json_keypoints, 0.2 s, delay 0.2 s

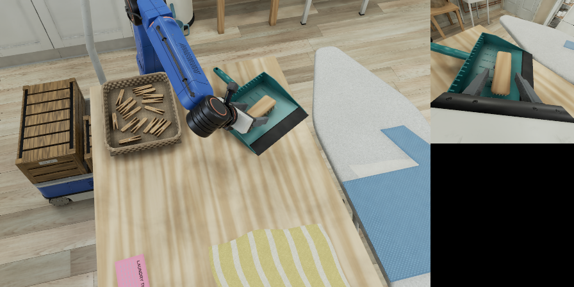R 580 -590 38, 64 43 -64, 56 -83 1, 75. Camera 302 -1303 960, 11 56 -82, 97 -22 -1
{"arm": {"points": [503.6, -640.6, 115.2, 553.5, -550.2, 37.8, 607.0, -628.8, 38.9]}}

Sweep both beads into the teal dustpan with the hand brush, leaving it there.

{"arm": {"points": [496.0, -645.9, 155.8, 545.9, -555.5, 78.2, 599.4, -634.1, 79.4]}}
